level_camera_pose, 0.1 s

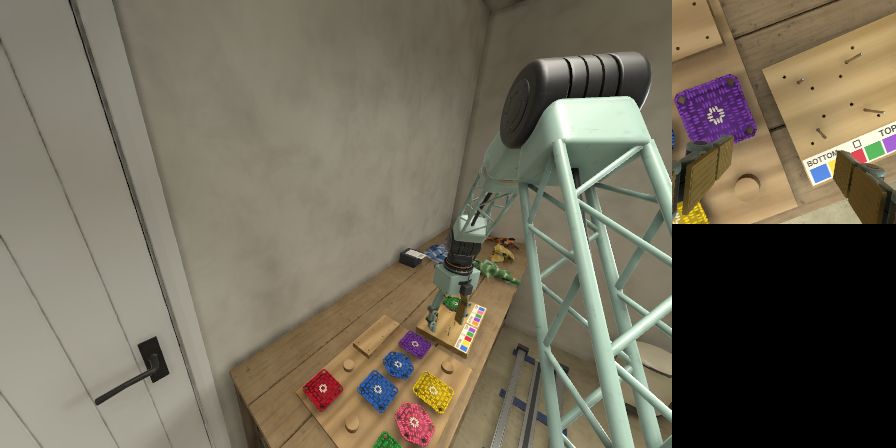R 419 643 674, 1 100 2, 96 -2 28, 112. Base. Camera 776, 0 34 94, 100 0 0
R605661418501600502596498528112 B500500500

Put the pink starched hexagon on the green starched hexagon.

R596661407500600500596500527112
